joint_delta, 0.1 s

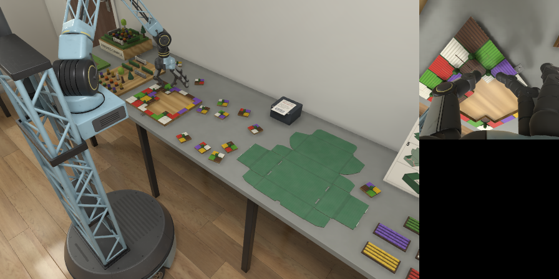R joints -45 49 -31 114 49 31 22, 613 211 57, -1 0 -100, 74 -67 -1, 31, tips 0 -29 176, 30 111 167, 0 25 178, -30 109 168. Torso joints 578. Base. Camera -286 -1077 999, 51 54 -66, 71 -70 -2

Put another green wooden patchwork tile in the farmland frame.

R502500503477470513470503t500500500i500511492m500502500r500513490 B500500500
